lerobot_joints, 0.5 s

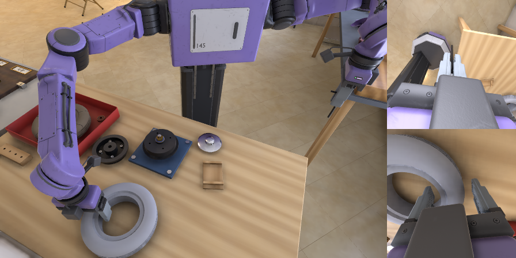R joints 94 49 63 59 -51 -84 44, 601 -435 40, 0 0 -100, -21 -98 0, 75. L joints 137 67 52 116 -38 -108 133, 441 300 227, 0 0 -100, 83 -56 0, 8. Torso joints 712. Base. Camera 872 -207 637, -67 12 -73, 15 99 2
{"right_j1.pos": 93.9, "right_j2.pos": 48.9, "right_j3.pos": 63.4, "right_j4.pos": 59.4, "right_j5.pos": -50.8, "right_j6.pos": -84.4, "right_j7.pos": 43.8, "right_grip.pos": 80, "left_j1.pos": 137.3, "left_j2.pos": 67.1, "left_j3.pos": 51.7, "left_j4.pos": 115.6, "left_j5.pos": -37.7, "left_j6.pos": -107.9, "left_j7.pos": 132.6, "left_grip.pos": 9, "t1.pos": 712.4, "forward.pos": 0.0, "left.pos": 0.0, "turn_left.pos": 0.0}

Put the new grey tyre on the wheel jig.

{"right_j1.pos": 93.9, "right_j2.pos": 48.9, "right_j3.pos": 63.3, "right_j4.pos": 59.3, "right_j5.pos": -50.8, "right_j6.pos": -84.5, "right_j7.pos": 43.7, "right_grip.pos": 40, "left_j1.pos": 137.3, "left_j2.pos": 67.1, "left_j3.pos": 51.7, "left_j4.pos": 115.6, "left_j5.pos": -37.7, "left_j6.pos": -107.9, "left_j7.pos": 132.6, "left_grip.pos": 0, "t1.pos": 712.5, "forward.pos": 0.0, "left.pos": 0.0, "turn_left.pos": 0.0}
